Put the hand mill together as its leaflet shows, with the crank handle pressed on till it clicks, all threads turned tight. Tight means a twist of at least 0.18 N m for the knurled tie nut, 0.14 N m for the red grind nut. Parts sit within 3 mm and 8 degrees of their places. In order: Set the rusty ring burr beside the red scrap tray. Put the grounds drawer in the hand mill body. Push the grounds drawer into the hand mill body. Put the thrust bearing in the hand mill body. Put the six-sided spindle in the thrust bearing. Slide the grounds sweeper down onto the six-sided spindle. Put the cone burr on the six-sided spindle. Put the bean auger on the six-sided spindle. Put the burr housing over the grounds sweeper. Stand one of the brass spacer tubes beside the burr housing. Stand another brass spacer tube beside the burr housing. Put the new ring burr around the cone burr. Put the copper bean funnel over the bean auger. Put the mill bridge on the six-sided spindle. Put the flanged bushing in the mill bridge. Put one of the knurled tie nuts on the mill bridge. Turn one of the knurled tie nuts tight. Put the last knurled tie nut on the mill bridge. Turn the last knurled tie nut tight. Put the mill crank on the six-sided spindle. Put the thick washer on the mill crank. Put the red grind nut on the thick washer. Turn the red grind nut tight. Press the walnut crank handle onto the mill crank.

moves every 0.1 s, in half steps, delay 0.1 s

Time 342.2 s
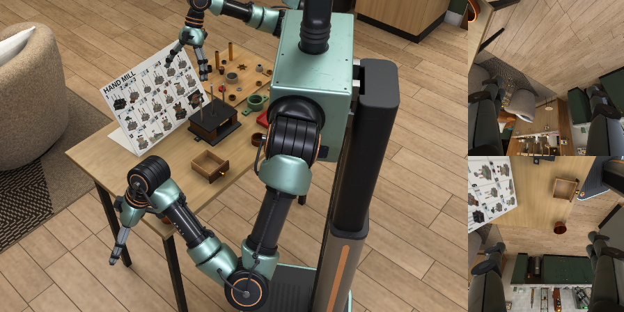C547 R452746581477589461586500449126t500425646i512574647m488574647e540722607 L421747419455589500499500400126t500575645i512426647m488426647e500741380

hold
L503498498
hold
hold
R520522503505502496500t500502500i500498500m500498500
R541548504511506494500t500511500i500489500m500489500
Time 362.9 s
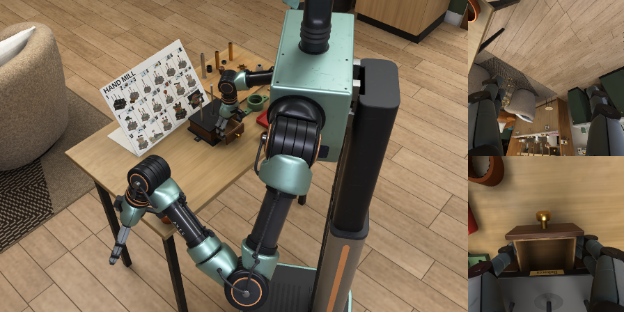C547 R487833600500600500432500427081t500450645i512548647m488548647e559747579 L421747419455589500499500400126t500575645i512426647m488426647e500741381

hold
hold
Rt500530496i500477498m500477498
R502496499t500510500i500492500m500492500
Rt500499500i500501500m500501500
Rt500498500i500502500m500502500
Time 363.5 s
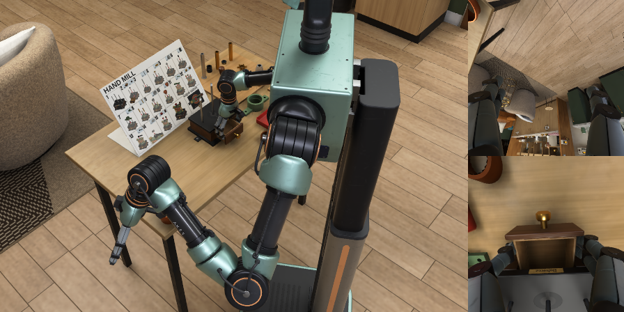C547 R486833600500600500432500427083t500449645i512548647m488549647e558747579 L421747419455589500499500400126t500575645i512426647m488426647e500741381

R503498500t500497500i500503500m500503500
Rt500497500i500504500m500504500
Rt500494500i500507500m500507500
R502496499t500496500m500505500
R502486499i500503500
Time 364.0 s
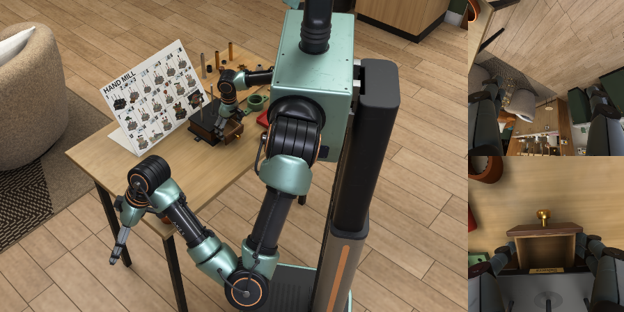C547 R486833600500600500432500427095t500443645i512555647m488555647e558747579 L421747419455589500499500400126t500575645i512426647m488426647e500741381

R502474499500498500500t500509500i500496500m500496500
R505460496502494503500t500516500i500489500m500489500
R513452490506492508500t500513500i500489500m500489500
R532464476514488515500i500489500m500489500
R547484462520486523500i500495500m500495500
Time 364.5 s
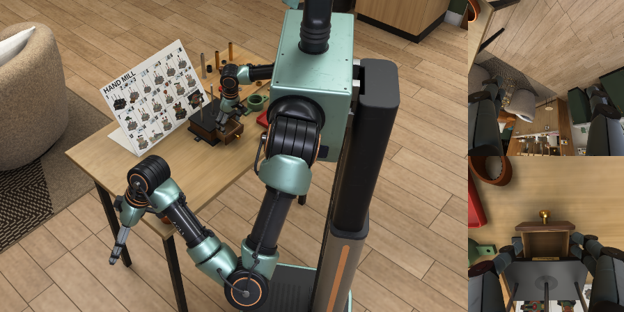C547 R488824599495600504435500424074t500455646i512547647m488547647e564744583 L421747419455589500499500400126t500575645i512426647m488426647e500741381

R549516458519488526500t500502500i500496500m500496500
R540540467517492525500t500501500i500493499m500493499
R522550483514494522500t500498500i500498500m500498500
R503548498511496514500t500505500i500497500m500497500
R487528512506498508500t500501500i500502500m500502500
